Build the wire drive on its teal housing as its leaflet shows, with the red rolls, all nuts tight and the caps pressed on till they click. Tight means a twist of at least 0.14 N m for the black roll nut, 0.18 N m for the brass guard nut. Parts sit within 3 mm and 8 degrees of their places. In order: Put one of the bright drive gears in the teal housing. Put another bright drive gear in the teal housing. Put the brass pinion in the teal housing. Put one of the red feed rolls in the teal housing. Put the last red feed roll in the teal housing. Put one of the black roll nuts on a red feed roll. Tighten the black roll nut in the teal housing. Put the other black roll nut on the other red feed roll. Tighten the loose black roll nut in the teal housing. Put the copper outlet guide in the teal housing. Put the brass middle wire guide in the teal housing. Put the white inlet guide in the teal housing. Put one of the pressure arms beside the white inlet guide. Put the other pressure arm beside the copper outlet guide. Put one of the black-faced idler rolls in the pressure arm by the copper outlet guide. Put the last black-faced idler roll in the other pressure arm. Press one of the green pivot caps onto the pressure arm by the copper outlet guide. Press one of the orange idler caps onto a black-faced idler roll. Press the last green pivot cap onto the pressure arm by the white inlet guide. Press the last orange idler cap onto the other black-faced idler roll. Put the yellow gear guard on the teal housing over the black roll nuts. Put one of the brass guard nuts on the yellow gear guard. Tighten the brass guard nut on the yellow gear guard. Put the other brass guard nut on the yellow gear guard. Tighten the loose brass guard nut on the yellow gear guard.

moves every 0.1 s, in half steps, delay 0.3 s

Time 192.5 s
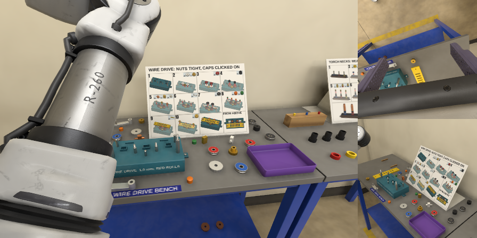C528 R405526291500600500400500499110e482499326

hold
B500499500
B502495501
B504490502
B505485503
B507480503
B508475504
B510471505
B511467506
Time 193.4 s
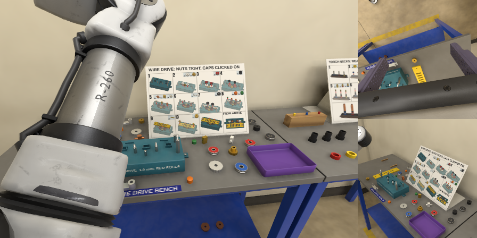C528 R409526292500600500400500499110e487499328

B513464507
B514461508
B514458508
B515456508
B515455508
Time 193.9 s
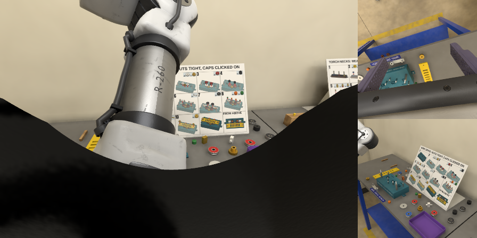C528 R423526296500600500400500497110e501499335

B516455508
B516455508
B516455508
B515456508
B514458508
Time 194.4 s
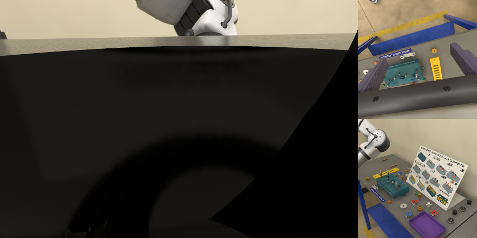C528 R443526303500600500400500494110e519499343

B513460507
B513463507
B512466506
B511470505
B509474504
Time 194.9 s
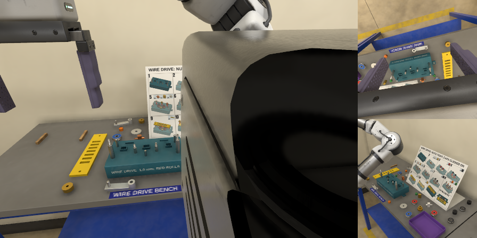C528 R462526310500600500400500491110e537499352

B507478504
B505483503
B504488502
B502494501
hold
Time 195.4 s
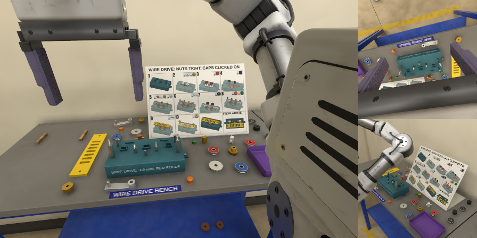C528 R474526315500600499401500489110e547499358

hold
R491508518500500500460
R483518543500500500460
R474530568500500500460
R465538584
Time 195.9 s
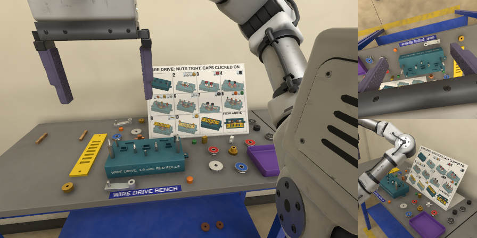C528 R475526315500600500401500489110e548499359

R460542595
R459544600502500499462
R458544603
R457544601501502502500
R457544601
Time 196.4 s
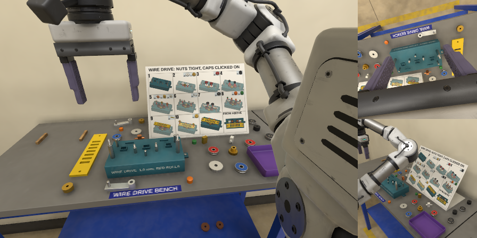C528 R467535335500600499401500489073e546508363

R459544600
R457544601503500501500
R457544601
R458542598
R462540593
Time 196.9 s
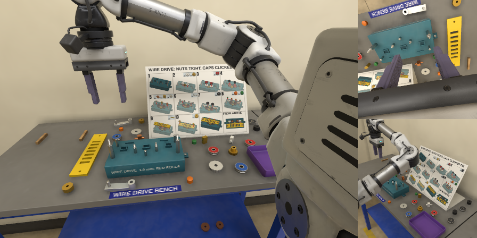C528 R457547361500600499400500490057e541517367

R469532576
R476522555
R487510528
R495502511
R499500503503500501500
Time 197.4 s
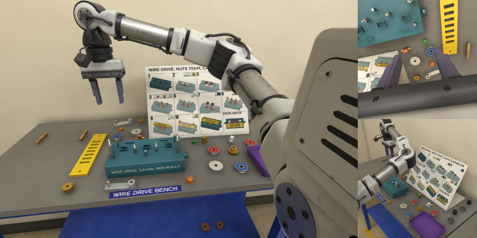C528 R448557383501600499400500490057e532522367

R500500500
hold
R500500500500502500500
R503506508500514500500
R505514518500528500500
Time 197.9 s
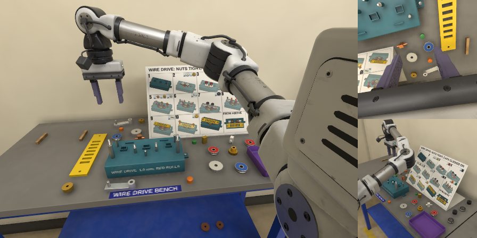C528 R447558386500600500401500490057e532522367

R510524529499546503500
R513530537499562503500
R515536543500570500500
R514538546500574500500
R514538546501574502500
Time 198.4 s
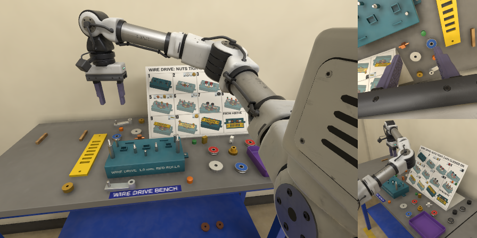C528 R448561390499600500401499514057e533524368

R517538546501574502500
R516536545500574500500
R516538545500576500500
R513542544501576502500
R516550545501572502500
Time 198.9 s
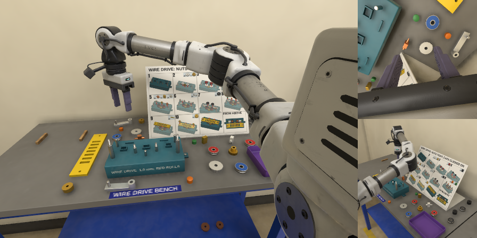C528 R452571401500600500431500572057e535527369

R513566537500558500500
R508580526500540500500
R503574512500522500500
R501552504
R500526500
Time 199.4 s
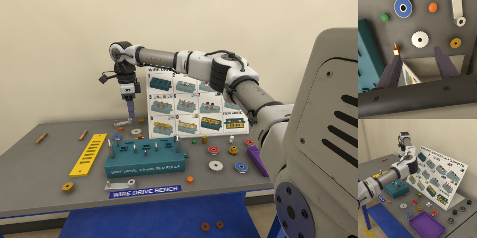C528 R456585412500600500483500599057e535534370

hold
hold
R500500500
R500502500
R502514499
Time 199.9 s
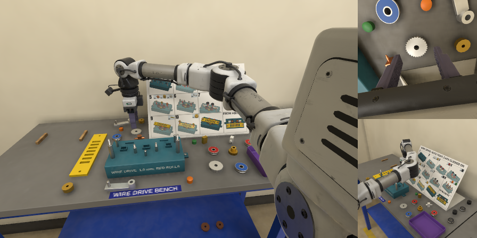C528 R456594413500600500490500599057e535537371

R501528497
R501536497
R501538497
R502536499
R500532500
R500518500
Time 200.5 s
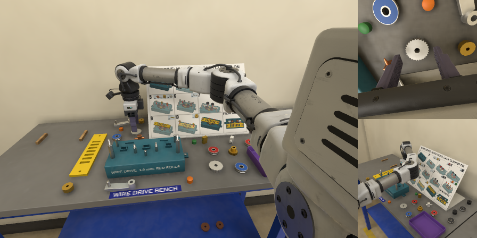C528 R456600412500600500489500599057e536540371

R500506500
hold
hold
R500500500500500500460
R500500500500500500460
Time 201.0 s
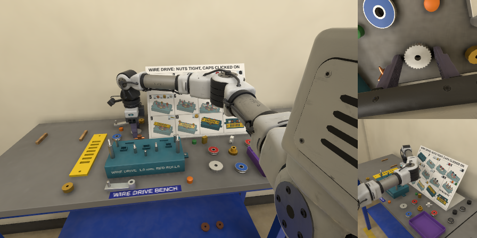C528 R456605412500600500489500599057e536543371

R500500500500500500460
hold
R500500500500500500460
R500500500500500500490
R500500500500500500490
R500500500500500500490
hold
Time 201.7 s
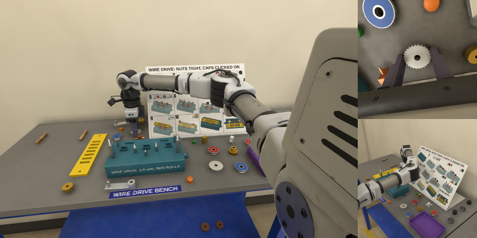C528 R456605412500600500489500599044e536543371

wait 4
R500476500
R500450500
R500430500
R499430498
R500454500
R500482500
hold
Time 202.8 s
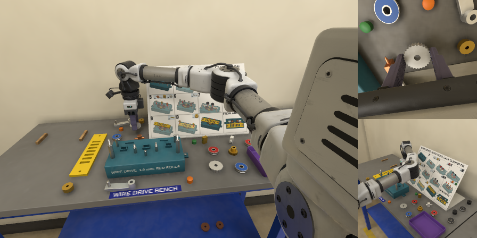C528 R456593412500600500489500599044e536537371

hold
R499478496
R502458489
R509448460
R516454431
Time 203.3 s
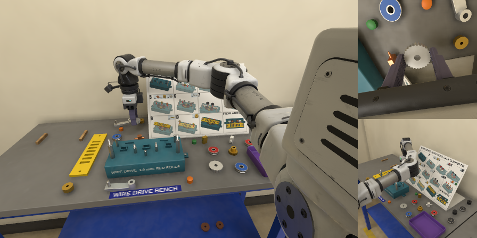C528 R456590412500600500489500599044e536535370

R521470406
R525486394
R526496388
R526498388e547500497
R525498391
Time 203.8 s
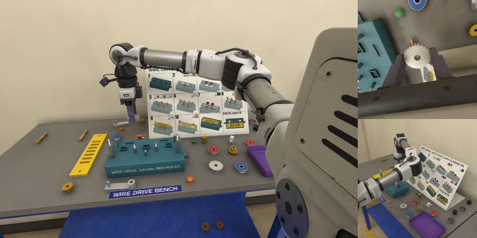C528 R460580394500600501489499599044e547529370

R524498397
R519496417
R513498441
R508500468
hold
